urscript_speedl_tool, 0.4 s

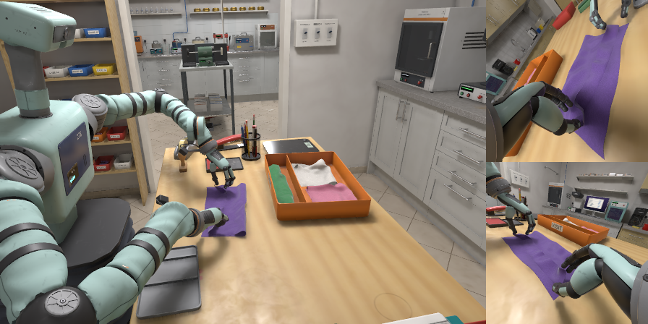R -104 505 707, -13 79 59, 90 -15 40, 30, tips 13 18 104, 18 60 105, 3 61 105. L -87 507 941, 0 100 0, -86 0 51, 26, tips 12 -20 104, 18 -58 105, 4 -59 105. Base. Camera 1448, -1 41 91, 100 3 0

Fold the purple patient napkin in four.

speedl(in_tool([0.025, 0.013, -0.042, -0.04, -0.26, 0.27]), a=5) # right
rq_move(159) # right
set_thumb([0.000, 0.000, 0.000]) # right
set_index([0.000, 0.000, 0.000]) # right
set_middle([0.000, 0.000, 0.000]) # right
speedl(in_tool([-0.001, -0.014, -0.047, 0.00, 0.00, 0.14]), a=5) # left
rq_move(173) # left
set_thumb([0.000, 0.000, 0.000]) # left
set_index([0.000, 0.000, 0.000]) # left
set_middle([0.000, 0.000, 0.000]) # left
set_base([0.000, 0.000, 0.000])
